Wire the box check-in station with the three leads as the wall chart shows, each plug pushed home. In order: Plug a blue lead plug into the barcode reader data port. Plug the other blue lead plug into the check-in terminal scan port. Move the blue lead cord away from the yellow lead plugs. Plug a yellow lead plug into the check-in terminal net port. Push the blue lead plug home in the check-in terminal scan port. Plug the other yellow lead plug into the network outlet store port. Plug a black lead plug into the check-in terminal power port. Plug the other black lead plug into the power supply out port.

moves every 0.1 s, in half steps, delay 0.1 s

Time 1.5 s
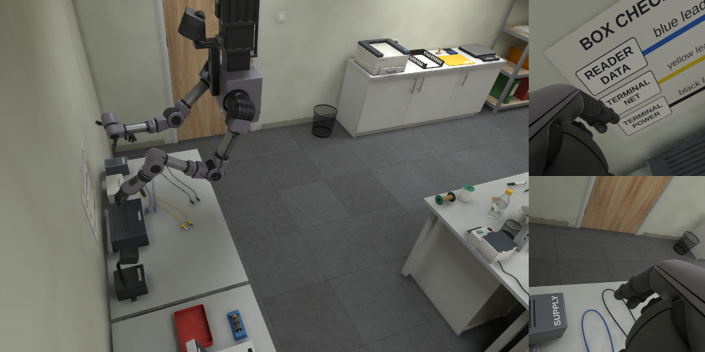C540 R315811672484599493535512593096t515488623i526605624m505606625r484606622l460602603e391768676 L361803557488599504589509544096t515512623i526395624m505394625r484394622l460398603e451794602

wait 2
Rr501490501l500498501
Rr504458494l505476507
Rr505437467l511447495
Rr503450447l512440467
Rr501479458l507463454
Rr500496480l501490466
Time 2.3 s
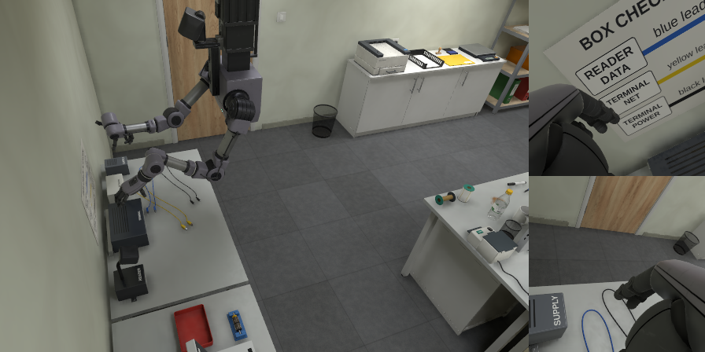C540 R316811672485599493535512593096t515488623i526605624m505606625r489543590l472547597e391768676 L361803558488599504589509544096t515512623i526395624m505394625r484394622l460398603e451794602

Rr500499493l499502485
Rr500500495l500501494
R501516514501498502500t500503501i500497501m500496500 L516496488496500498500
R503542535504498505500t500507501i499493501m500493500 L540488471490498497500
R508566559505496506500t500510501i499490501m500490500 L566482455485496496500
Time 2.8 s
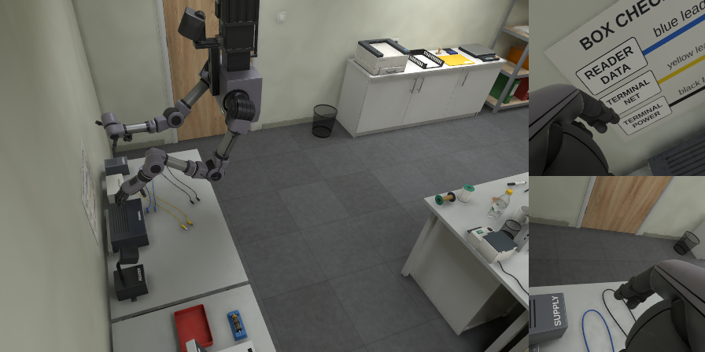C540 R315812672484598494534512593096t515488623i526605625m505605625r489540567l473538560e391769677 L362802557488599503589509544096t515512623i526395624m505394625r484394622l460398603e451795601

R511576573504494509500t500511501i499490500m500490500 L581474448481496494500
R515576578507492510500t500510500i499491500m500489500 L586468452478498494500
R517574581508490511500t500510500i499490500m500489500 L587460456477500492500
R521570584511488512500t500511500i499490500m500489500 L590456464476502490500
R526566587513486511500t500511500i499490500m500489500 L590450471474504492500
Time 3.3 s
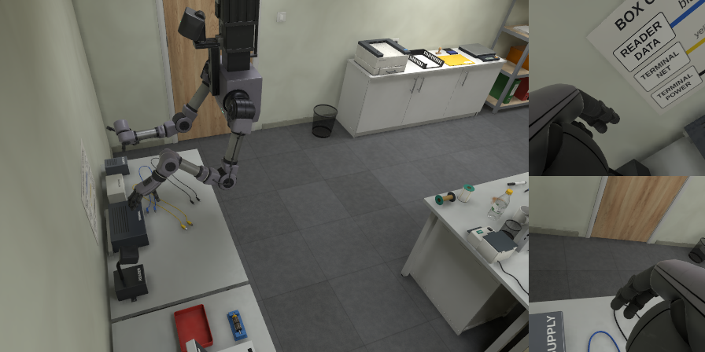C540 R318831691477597497528509596069t515504625i524588626m505589625r489540567l473538560e401783688 L383795544493599486589513544096t515512623i526395624m505394625r484394622l460398603e468797589

R532560588513484511500t500511500i499490500m500489500 L586448482473506490500
R537556592514482512500t500510500i499490500m500489500 L585444490472510488500
R539550595515480511500t500509500i499489500m500489500 L574448500476510488500
R544542591517478510500t500510500i499489500m500489500 L561456505480510490500
R549534591520474510500t500510500i499493500m500495500 L536470506487506492500
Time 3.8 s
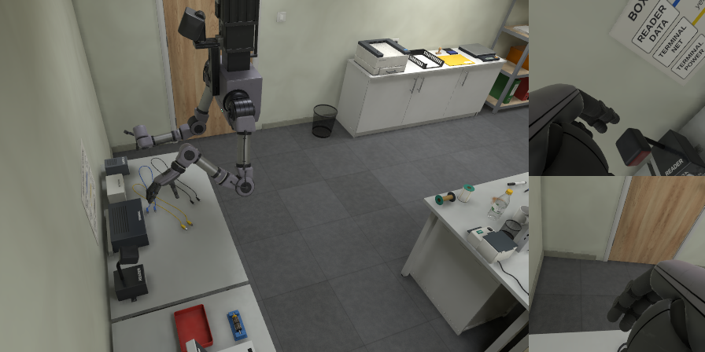C540 R326846715468594504512499599036t515520625i523572626m505571625r489540567l473538560e418796704 L406781539499593463593515535096t515512623i526395624m505394625r484394622l460398603e489791574

R554528592520470510500t500504500i499494500m500495500 L517486503
R556518583520468508500t500504500m500497500
R553508573519466506500t500503499i500496499m500498499r500500499l500500499 L500500500500500500500
R555504559518466504500t501511497i500494498m500495498r500500497l500500498
R552498548517466503500t500501500i500500499m500499500r500500499l500500499
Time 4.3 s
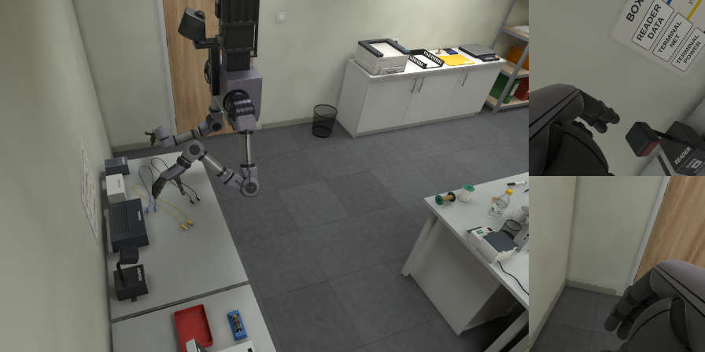C540 R340852737459591510485482597018t515530625i522562626m505563625r489540566l473538560e442801724 L410777540501590457594514531096t515512623i526395624m505394625r484394622l460398603e494788570

R553492538516464501500t500499501r500500501l500500501
R552488531516464501500i500503501m500502501l500500501
R552488524514464499500
R551486515513464498500
R551484510512464496500
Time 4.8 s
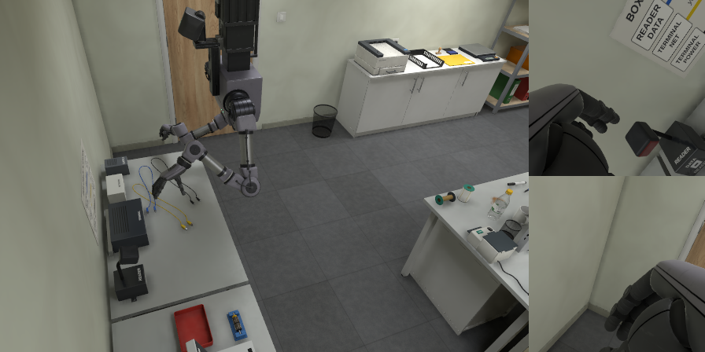C540 R353850747455589509455469584016t515531625i522562625m505562625r489540566l473538559e463796742 L411777540501590457594514531096t515512623i526395624m505394625r484394622l460398603e494788570

R553484501510462497500
R554482496509462496500
R556480492508462494500
R555480487508462494500
R553482484508464494500
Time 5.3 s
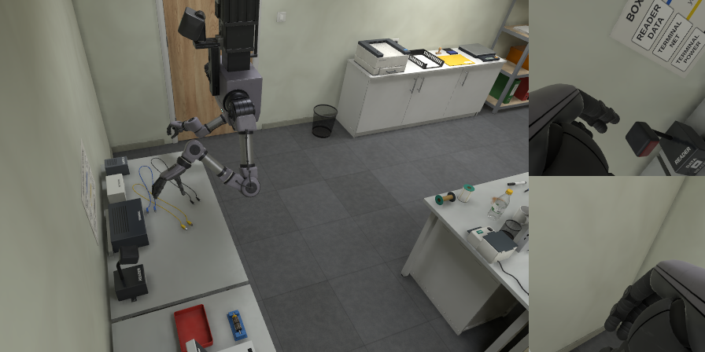C540 R368845747457590503429464560016t515531625i522562625m505562625r489540566l473538559e479785756 L411777540501590457594514531096t515512623i526395624m505394625r484394622l460398603e494788570

R539488486504474495500
R518494494
R502498499
hold
R500500500500500500500
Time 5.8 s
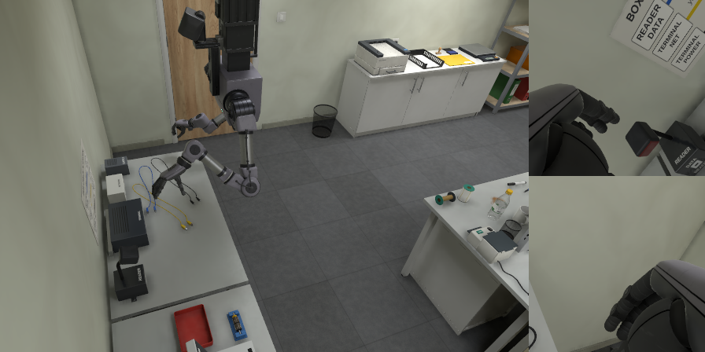C540 R376843744459591498418464545016t515531625i522562625m505562625r489540566l473538559e485777763 L410777540501590457594514531096t515512623i526395624m505394625r484394622l460398603e494788570

B500501503
B500503511
B499505522
B499508533
L500500500 B498511543
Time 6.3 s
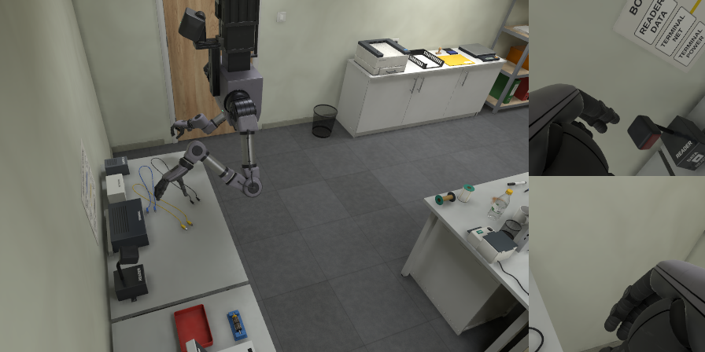C540 R374842740459591497417464542016t515531625i522562625m505562625r489540566l473538559e482777763 L415777537502590457593514534096t515512623i526395624m505394625r484394622l460398603e498788570

B498513552
B498515560
B497516567
B497518575
B496519579
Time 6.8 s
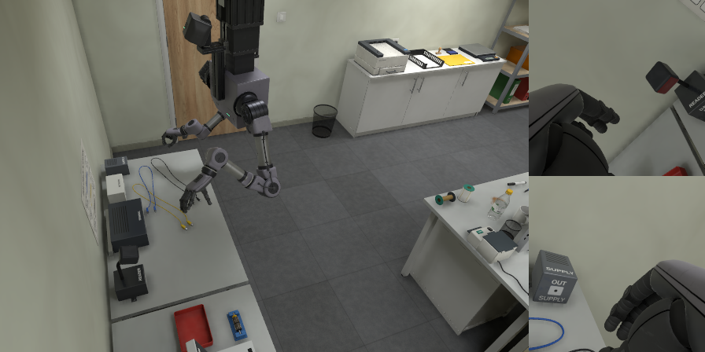C540 R366842713461591489410464525016t515531625i522562625m505562625r489540566l473538559e468777757 L446777522510590459584514552096t515512623i526395624m505394625r484394622l460398603e521789571

B497520580
B496520581
B496520580
B496519579
B497518575
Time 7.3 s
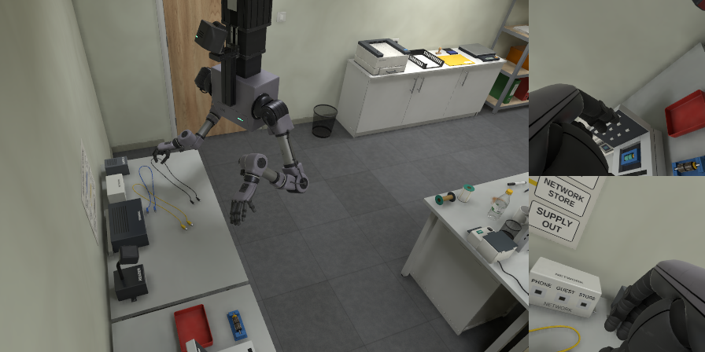C540 R364843671466591478407464498016t515531625i522562625m505562625r489540566l473538559e449777743 L496777512522590463566514574096t515512623i526395624m505394625r484394622l460398603e554788580

B497517571
B498516564
B498514556
B498511546
R498500501 B498509537
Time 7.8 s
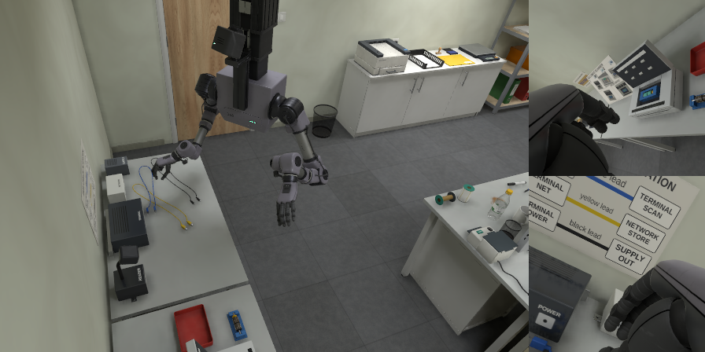C540 R372843637472591471410464475016t515531625i522562625m505562625r489540566l473538559e436777727 L539777515530590470546514588096t515512623i526395624m505394625r484394622l460398603e578788595

B499506525
B500503514
hold
hold
hold
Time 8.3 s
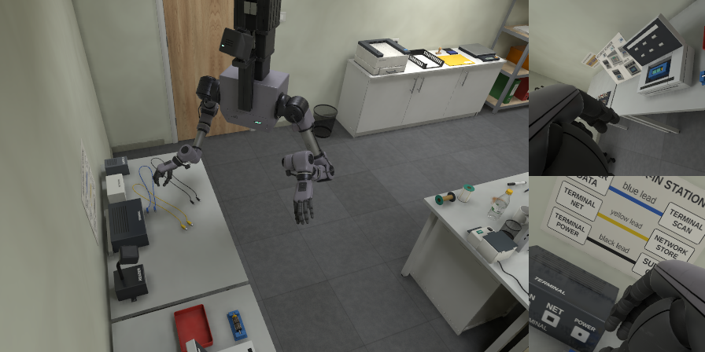C540 R376843627474591468412464468016t515531625i522562625m505562625r489540566l473538559e433777721 L553777519533590473538514591096t515512623i526395624m505394625r484394622l460398603e585789602

hold
R492532496502500499500
R483566493505500496500
R477586489505500494500
R477588489505500494500
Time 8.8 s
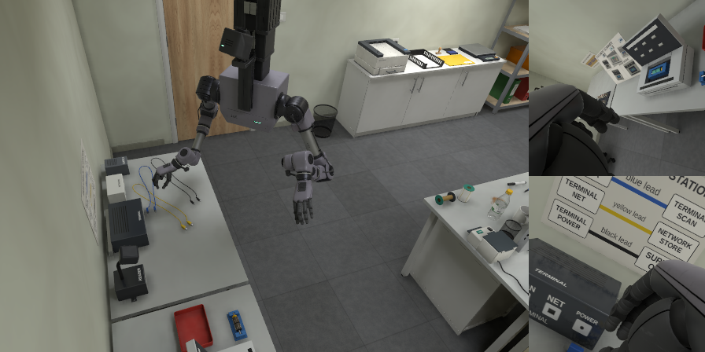C540 R374849626475592470412466467016t515531625i522562625m505562625r489540566l473538559e433780718 L553777519533590473538514591096t515512623i526395624m505394625r484394622l460398603e585789602

R480580492506500495500
R485560493505500496500
R492532499
hold
R500500500
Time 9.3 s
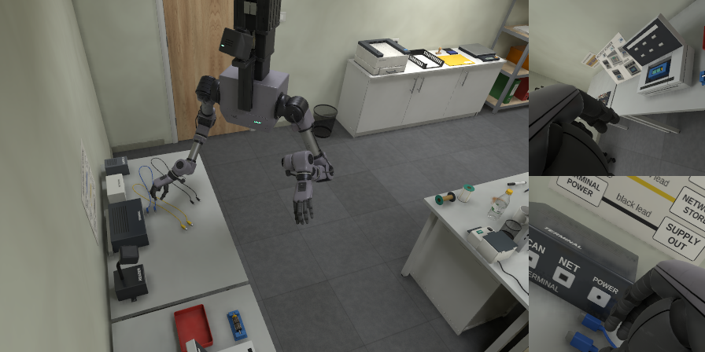C540 R370867624479594473411470466016t515531625i522562625m505562625r489540566l473538559e430787708 L553777519533590473538514591096t515512623i526395624m505394625r484394622l460398603e585789602

hold
R499502496t500499500i500501500m500501500
R492510486504502505500i500502500
R487522472505502511500m500501500
R486528468507502513500
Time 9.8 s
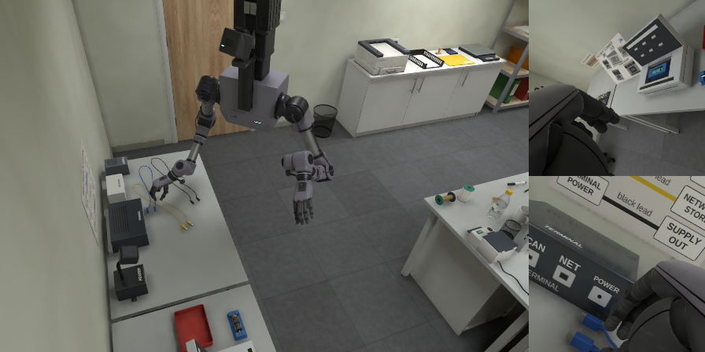C540 R369868623478594474411470466017t515531625i522563625m505563625r489540566l473538559e430788706 L553777519533590473538514591096t515512623i526395624m505394625r484394622l460398603e585789602

R488530474505502511500
R494528485505502506500
R498522494
R500514500
hold
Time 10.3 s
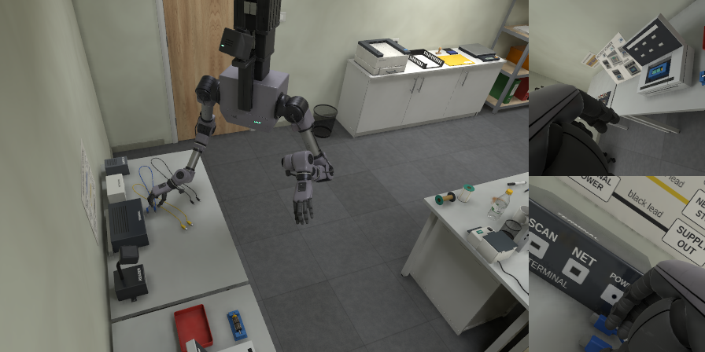C540 R367875618470593479413464466018t515531625i522564625m505563625r489540566l473538559e431794696 L553777519533590473538514591096t515512623i526395624m505394625r484394622l460398603e585789602

hold
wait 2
R500502500
R500504500
R500506500
R500508500
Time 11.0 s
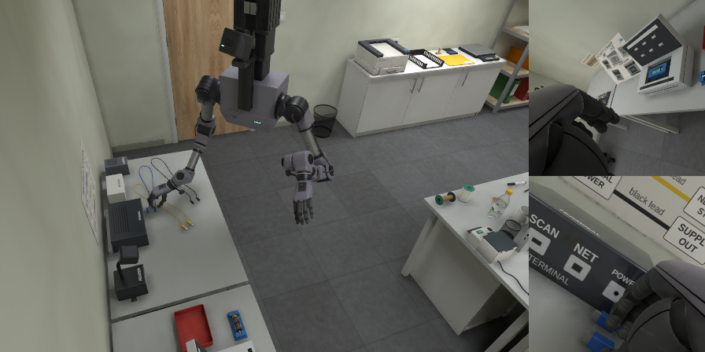C540 R367876618470593479413464466018t515531625i522564625m505563625r489540566l473538559e430794696 L553777519533590473538514591096t515512623i526395624m505394625r484394622l460398603e585789602

R500508500
R500506500
R500506500
R500506500
R500506500
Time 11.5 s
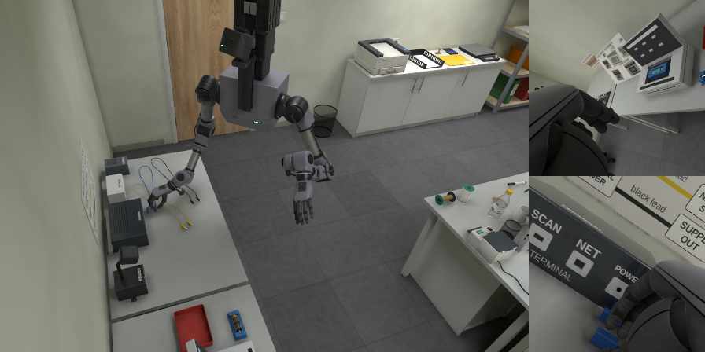C540 R367878618470593479413464466018t515531625i522564625m505564625r489540566l473538559e430794695 L553777519533590473538514591096t515512623i526395624m505394625r484394622l460398603e585789602

R500508500
hold
R500498500t499498500
R500498500
hold
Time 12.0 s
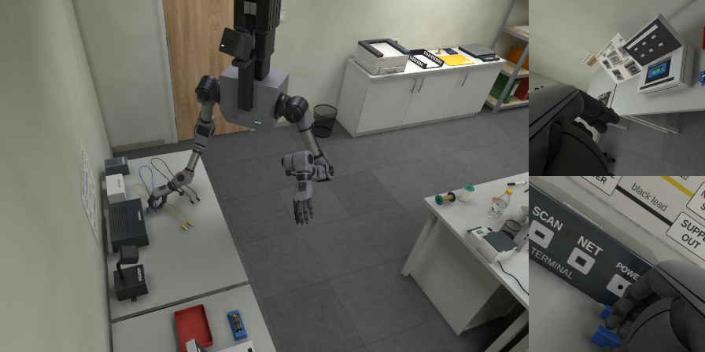C540 R367879618470593479413465466018t515532624i522564625m505564625r489540566l473538559e430794695 L553777519533590473538514591096t515512623i526395624m505394625r484394622l460398603e585789602

Rt500499500
hold
hold
R496502498t500501500i500499500
R492504499500500503500t500505499i500497499m500497499r500500499l500500499
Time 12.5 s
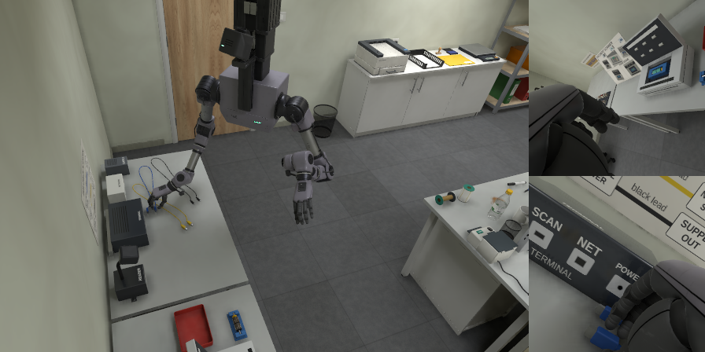C540 R366879618470593479413465466019t515530624i522564625m505564625r489540566l473538559e430794695 L553777519533590473538514591096t515512623i526395624m505394625r484394622l460398603e585789602

R492504499t501509497i500495498m500495498r500500497l500500497
Rt501513496i499493498m500493497
Rm500495498r500500497l500500497
Rt501507498m500497499r500500497l500500498
Rt501507498i500496499r500500497l500500498
